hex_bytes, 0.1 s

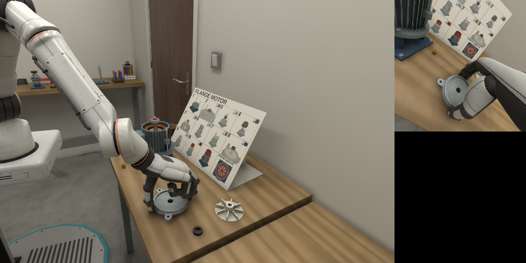R -72 489 560, 1 100 0, 85 -1 53, 105, tips 21 6 177, 34 132 178, 9 132 178, -14 58 87, -30 57 78. Base. Camera 512, 1 41 91, 100 -3 0

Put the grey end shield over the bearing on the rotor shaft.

800800800800800800571800800800800800800800800800800800800800800800800800800
